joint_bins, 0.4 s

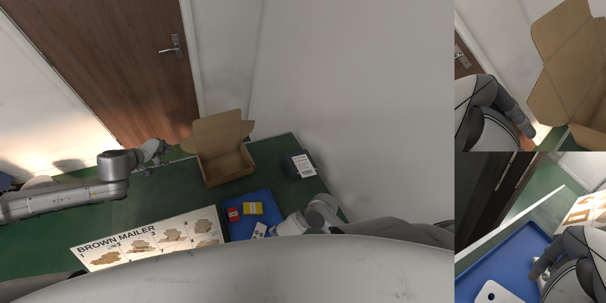R joints -27 38 -26 128 57 -78 -82, 178 -235 56, 0 0 -100, -33 94 1, 34, tips 13 16 134, 16 85 135, 6 47 80, -11 43 71. L joints 36 64 -81 120 -5 -37 89, 521 170 208, 9 -23 -97, -91 36 -17, 14, tips 15 -29 135, 17 -72 136, 7 -47 80, -11 -44 71. Torso joints 928. Base. Head -9 57. Camera 121 -10 833, 53 -8 -84, -15 -99 0

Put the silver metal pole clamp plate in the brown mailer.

131 126 125 117 127 133 122 83 128 128 128 128 128 128 128 128 128 128 128 128 128 128 128 128 128 128 128 34 128 128 128 128 128 128 128 128 128 128 128 128 128 128 128 128 128 128
